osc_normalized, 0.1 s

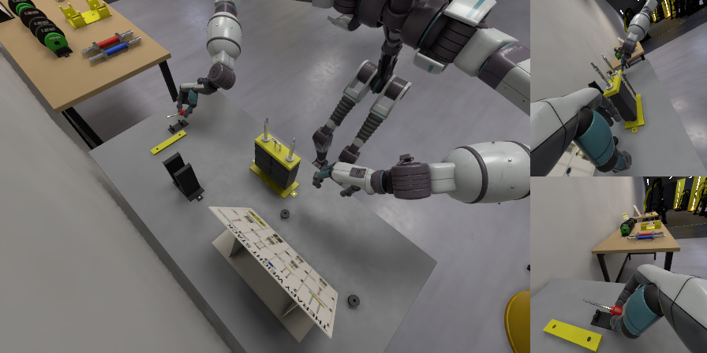R 754 -505 72, 64 2 -77, 1 -100 -2, 7, tips 21 39 153, 24 76 155, 9 55 79. L 647 213 170, 5 -16 -99, -33 93 -17, 66, tips 22 -15 153, 30 -101 154, 5 -102 155. Base. Camera 1088 296 881, -38 -33 -87, -70 72 3

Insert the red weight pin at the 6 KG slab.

[-0.041, 0.118, 0.050, 0.087, 0.022, 0.008, 1.00, 0.000, 0.000, 0.000, 0.000, 0.000, 0.000, 0.000, 0.000, 0.000, 0.000, 0.000, 0.000, 0.000, 0.000, 0.000, -0.12, 0.000, 0.000, 0.000, 0.000, 0.000, 0.000, 0.000, 0.000, 0.000, 0.000, 0.000, 0.000]
